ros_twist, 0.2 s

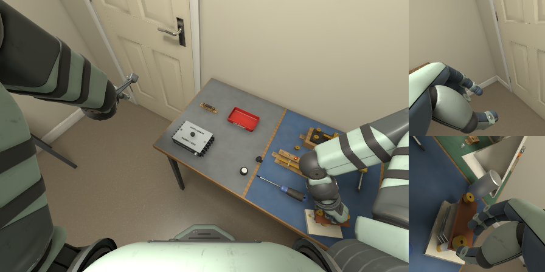R 228 -396 102, 1 -1 -100, -48 -88 0, 27, tips 13 20 105, 20 59 105, 6 59 105, -8 34 56. L 540 262 330, 53 -19 -83, -56 -81 -18, 18, tips 13 -18 105, 13 -61 106, 6 -37 62, -9 -34 55. Base. Head 0 58. Camera 123 -1 745, 53 0 -85, 0 -100 0

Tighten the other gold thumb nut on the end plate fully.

right_twist: {linear: {x: -0.001, y: 0.009, z: -0.059}, angular: {x: 0.00, y: 0.00, z: 0.32}}
right_gripper: {position: 0.027}
right_thumb: {thumb_x: 0.000, thumb_y: 0.000, thumb_z: 0.000}
right_index: {index_x: 0.000, index_y: 0.000, index_z: 0.000}
right_middle: {middle_x: 0.000, middle_y: 0.000, middle_z: 0.000}
right_ring: {ring_x: 0.000, ring_y: 0.000, ring_z: 0.000}
left_twist: {linear: {x: 0.000, y: 0.002, z: 0.000}, angular: {x: 0.00, y: 0.00, z: 0.00}}
left_gripper: {position: 0.018}
left_thumb: {thumb_x: 0.000, thumb_y: 0.000, thumb_z: 0.000}
left_index: {index_x: 0.000, index_y: 0.000, index_z: 0.000}
left_middle: {middle_x: 0.000, middle_y: 0.000, middle_z: 0.000}
left_ring: {ring_x: 0.000, ring_y: 0.000, ring_z: 0.000}
cmd_vel: {linear: {x: 0.000, y: 0.000}, angular: {z: 0.00}}
head: {pan: 0.00, tilt: 0.00}
